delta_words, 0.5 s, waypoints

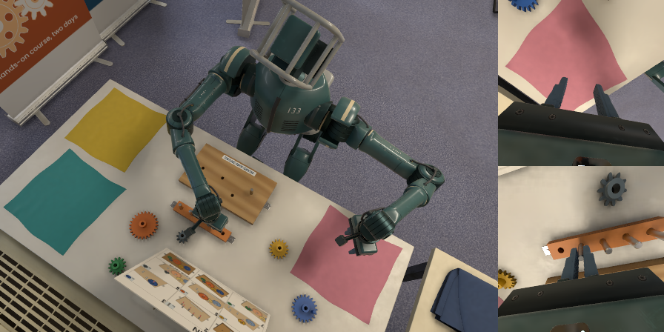R -67 1102 293, 1 100 0, -86 0 51, 11. L 383 1000 215, -1 100 0, -8 0 100, 50. Base. Camera 1955, 5 90 43, 100 -6 0

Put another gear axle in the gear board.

R right 2 up 47 away 3 close 11 L right 0 B500500500
